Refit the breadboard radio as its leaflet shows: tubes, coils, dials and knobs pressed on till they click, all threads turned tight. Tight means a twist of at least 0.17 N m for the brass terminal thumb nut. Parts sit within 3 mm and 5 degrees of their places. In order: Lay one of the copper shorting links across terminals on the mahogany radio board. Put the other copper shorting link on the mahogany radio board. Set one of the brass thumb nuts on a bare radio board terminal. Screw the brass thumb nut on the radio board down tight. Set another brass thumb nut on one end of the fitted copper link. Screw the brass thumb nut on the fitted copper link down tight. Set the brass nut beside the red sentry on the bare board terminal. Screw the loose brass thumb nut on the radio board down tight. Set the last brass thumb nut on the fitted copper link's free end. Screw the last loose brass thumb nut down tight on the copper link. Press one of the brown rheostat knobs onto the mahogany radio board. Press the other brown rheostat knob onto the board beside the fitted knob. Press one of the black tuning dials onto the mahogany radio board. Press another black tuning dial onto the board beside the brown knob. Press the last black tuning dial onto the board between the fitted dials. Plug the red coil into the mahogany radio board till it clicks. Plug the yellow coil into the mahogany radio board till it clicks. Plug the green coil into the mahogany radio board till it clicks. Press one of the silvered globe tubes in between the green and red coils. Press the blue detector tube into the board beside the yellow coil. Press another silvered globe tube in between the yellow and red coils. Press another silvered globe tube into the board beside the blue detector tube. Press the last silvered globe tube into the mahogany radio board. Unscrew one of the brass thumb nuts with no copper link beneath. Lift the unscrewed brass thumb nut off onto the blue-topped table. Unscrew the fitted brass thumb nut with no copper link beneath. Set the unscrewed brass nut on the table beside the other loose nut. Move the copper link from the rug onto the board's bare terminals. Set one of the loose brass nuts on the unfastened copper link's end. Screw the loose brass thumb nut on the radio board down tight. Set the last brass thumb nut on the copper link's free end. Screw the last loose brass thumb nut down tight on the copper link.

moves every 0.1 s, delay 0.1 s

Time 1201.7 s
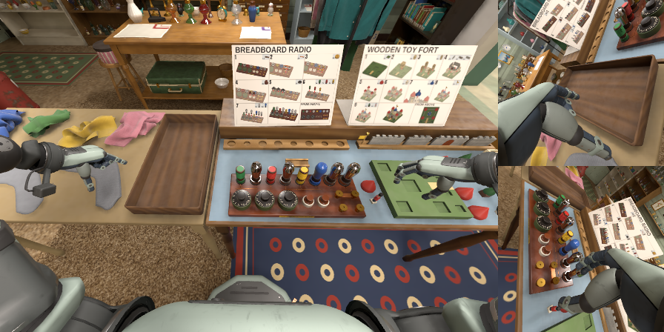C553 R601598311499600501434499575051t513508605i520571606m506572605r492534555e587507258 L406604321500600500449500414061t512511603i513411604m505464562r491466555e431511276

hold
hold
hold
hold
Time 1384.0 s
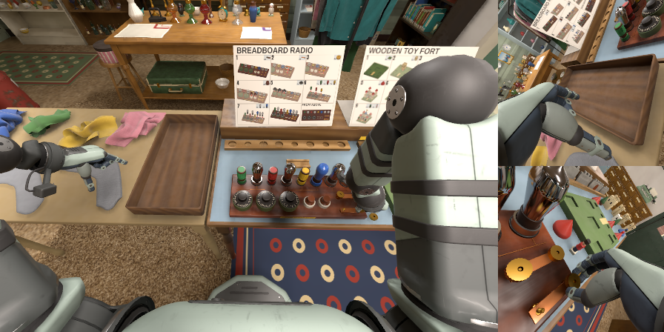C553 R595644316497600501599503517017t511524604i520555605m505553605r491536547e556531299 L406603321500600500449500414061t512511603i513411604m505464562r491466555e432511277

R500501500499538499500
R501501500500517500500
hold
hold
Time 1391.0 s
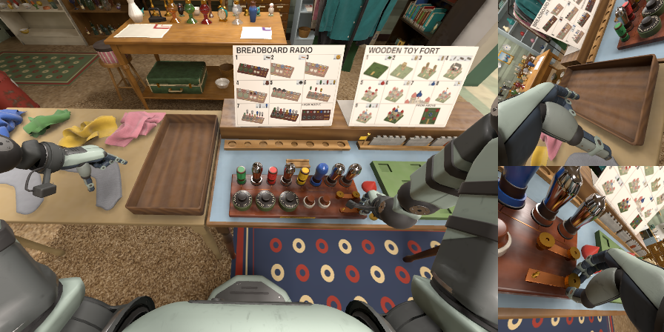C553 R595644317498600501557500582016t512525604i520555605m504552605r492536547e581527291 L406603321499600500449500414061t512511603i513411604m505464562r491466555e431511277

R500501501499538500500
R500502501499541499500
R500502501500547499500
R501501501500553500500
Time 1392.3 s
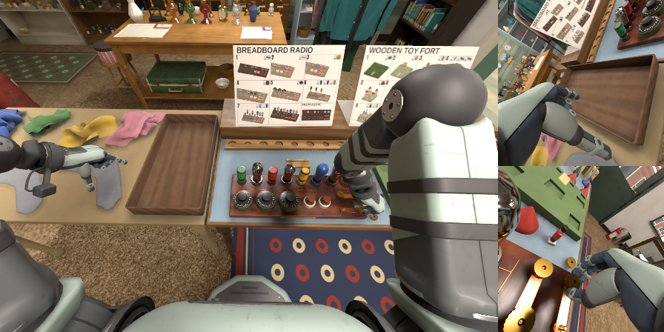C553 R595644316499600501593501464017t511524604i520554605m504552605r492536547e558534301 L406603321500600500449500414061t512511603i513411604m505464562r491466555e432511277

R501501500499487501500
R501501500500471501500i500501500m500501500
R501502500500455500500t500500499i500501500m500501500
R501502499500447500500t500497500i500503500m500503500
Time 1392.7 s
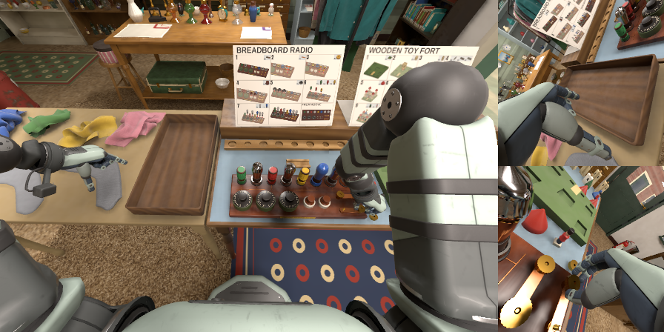C553 R595644316498600501599502485021t511521604i520555605m504554605r492536547e556532300 L406603321500600500449500414061t512511603i513411604m505464562r491466555e432511277

R501501500500446500500t501494500i500506500m500508500r500499503
R501501500501453500500t501495500m501508500r500499504
R501501500501461500500m501505500r500499504e528492492
R501501500500464501500t501500500r500499505
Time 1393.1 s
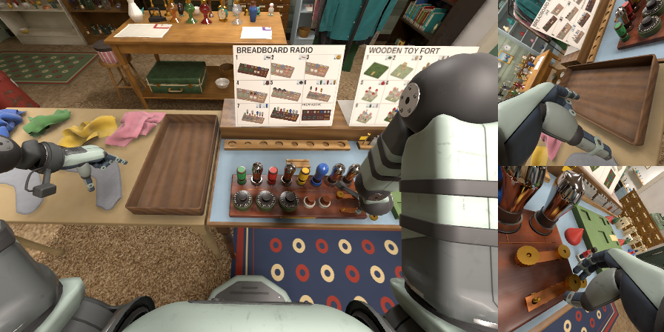C553 R595644316499600500583501556031t511517604i520561605m504560605r492535549e562530298 L406603321500600500449500414061t512511603i513411604m505464562r491466555e432511277

R502501500500466500500r500499504
R502501499501467500500r500499503
R502501499501467500500r500500502
R502501500500464500500
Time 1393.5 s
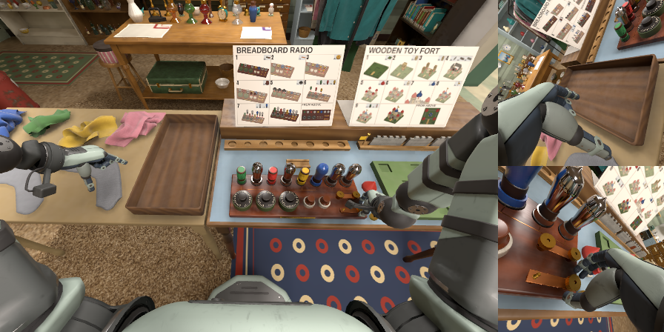C553 R595644317499600501547500588033t512517604i520562605m505562605r492534554e583527291 L406603321500600500449500414061t512511603i513411604m505464562r491466555e431511277

R501501500500460500500
R500501500500456501500
R501501501501451501500
R501501500501448500500
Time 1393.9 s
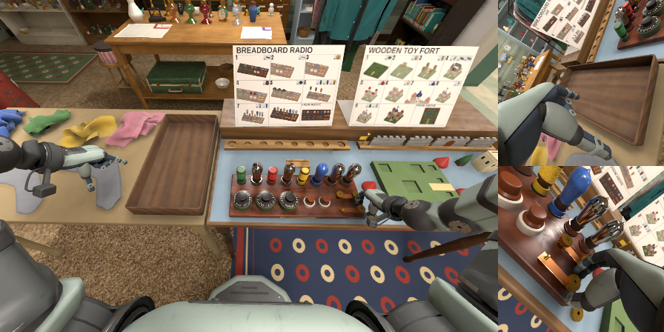C553 R594644317498600501492499600033t512517604i520562605m505562605r492534555e600530280 L406603321500600500449500414061t512511603i513411604m505464562r491466555e431511277

R501501499501446500500
R501501500500446500500
R500501500500445500500
R500501499500445500500
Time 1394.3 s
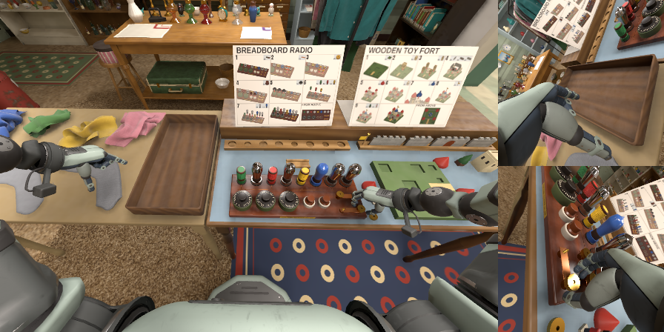C553 R595644318498600502425498566033t512517604i520562605m505562605r492534555e603536282 L406603321500600500449500414061t512511603i513411604m505464562r491466555e431511277

R500502499500446500500
R500502499500446500500
R500501499500446500500
R500501499500446500500
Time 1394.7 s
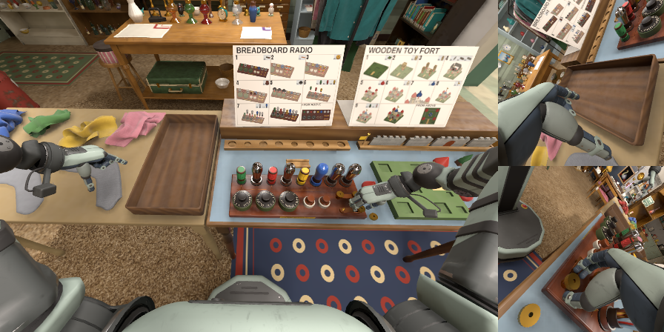C553 R594644318498600502400499492033t512517604i520562605m505562605r492534555e598544291 L406603321500600500449500414061t512511603i513411604m505464562r491466555e431511277

R500501498500446500500
R500501498500446499500
R500501499500446499500
R500501499500449500500
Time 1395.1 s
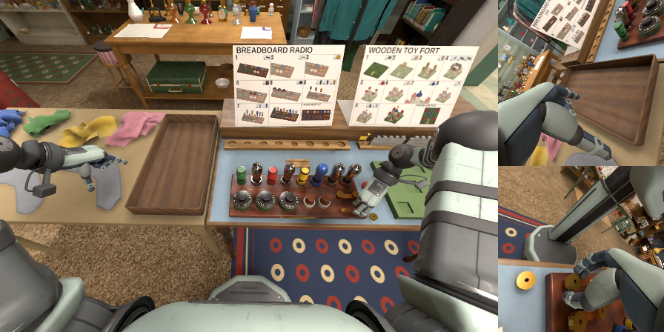C553 R594644317498600502436500423033t512517604i520562605m505562605r492534555e583550303 L406603321499600500449500414061t512511603i513411604m505464562r491466555e431511277

R500501499500468500500
hold
R502501499500499500500
hold
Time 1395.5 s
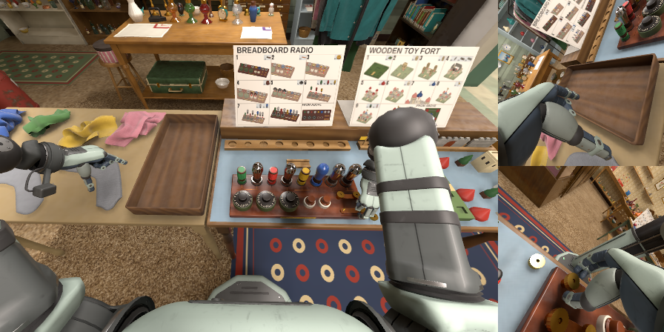C553 R595644317499600501479501402033t512517604i520562605m505562605r492534555e566554308 L406604321500600500449500414061t512511603i513411604m505464562r491466555e432511277

Rt500501500i499499500m500499500
R501501500500501500500t500505500i499495500m500495500
R502502499500502500500t500508500i500492500m500492500
Rt500510500i500490500m500490500
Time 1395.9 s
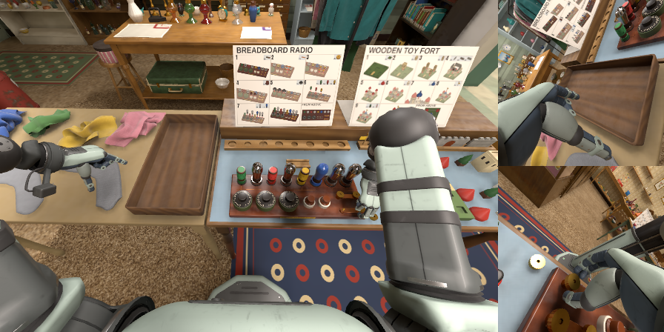C553 R595644317498600501479501402030t512518604i520560605m505561605r492534555e566554308 L406603321500600500449500414061t512511603i513411604m505464562r491466555e432511277

Rt501503500i500499500m500499500
R501501500t501508498i499497499m500498499r500500498
Rt502515495i499494498m500496497
Rt502515495i499492498m500494497r500500497
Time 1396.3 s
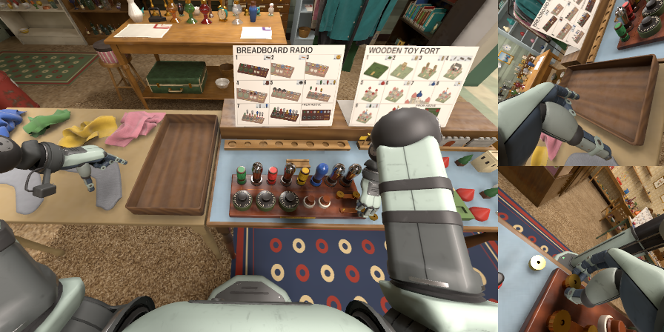C553 R595644317499600501478501403020t512523604i520556605m505556605r492534555e567554308 L406603321500600500449500414061t512511603i513411604m505464562r491466555e431511277

R501501499500504500500t502516495i499489497m500491497
R501501499500521500500r500500498
R502501500500539501500t502516495i498490497r500500498
R502501500500549501500m499492497r500500498
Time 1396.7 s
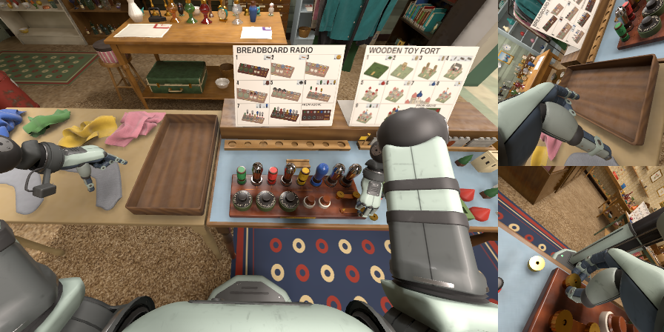C553 R595644317499600501466500406017t512525604i521555605m506554605r492534552e572553307 L406604321500600500449500414061t512511603i513411604m505464562r491466555e432511277

R502501500500551500500
R501501500500550500500r500500498
R501501501500551500500
R502501501500550500500
